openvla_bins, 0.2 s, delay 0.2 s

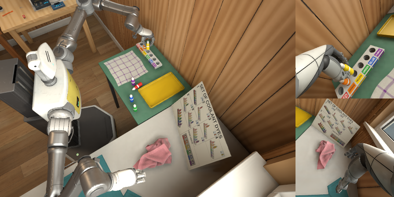R -87 356 853, 0 47 88, 98 -19 10, 104, tips 9 -10 133, 25 112 135, 7 113 135, -11 113 131. L 1 -405 1410, 0 47 88, -98 19 -10, 19, tips 16 -33 134, 26 -67 136, 6 -68 135, -11 -47 60. Base. Camera 1154, 0 -47 -88

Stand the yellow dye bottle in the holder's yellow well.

128 128 128 128 128 128 255 128 128 128 128 128 128 128 128 128 128 128 128 128 128 128 128 128 128 9 128 128 128 128 128 128 128 128 128 128 128 128 128 128 128
